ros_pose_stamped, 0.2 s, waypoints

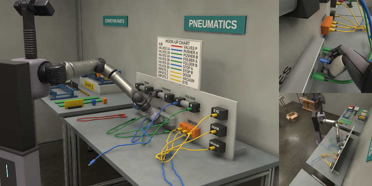R 445 -590 901, 64 -27 -71, -60 -76 -25, 0, tips 9 30 90, 15 49 93, 6 38 53, -8 36 46. Base. Camera -1158 -1370 1488, 84 49 -23, 50 -86 1
pose: {position: {x: 0.4454, y: -0.5902, z: 0.9012}, orientation: {x: 0.859, y: -0.346, z: 0.378, w: 0.007}}
gripper: {position: 0.0002}
thumb: {thumb_x: 0.0087, thumb_y: 0.0304, thumb_z: 0.0903}
index: {index_x: 0.0151, index_y: 0.0486, index_z: 0.0927}
middle: {middle_x: 0.0055, middle_y: 0.0378, middle_z: 0.0527}
ring: {ring_x: -0.0085, ring_y: 0.0362, ring_z: 0.0464}
base: {forward: 0.0000, left: 0.0000, turn_left: 0.000}

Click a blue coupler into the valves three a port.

pose: {position: {x: 0.4610, y: -0.5923, z: 0.9014}, orientation: {x: 0.857, y: -0.341, z: 0.386, w: 0.003}}
gripper: {position: 0.0003}
thumb: {thumb_x: 0.0185, thumb_y: 0.0537, thumb_z: 0.0725}
index: {index_x: 0.0218, index_y: 0.0226, index_z: 0.0721}
middle: {middle_x: 0.0055, middle_y: 0.0376, middle_z: 0.0532}
ring: {ring_x: -0.0085, ring_y: 0.0353, ring_z: 0.0477}
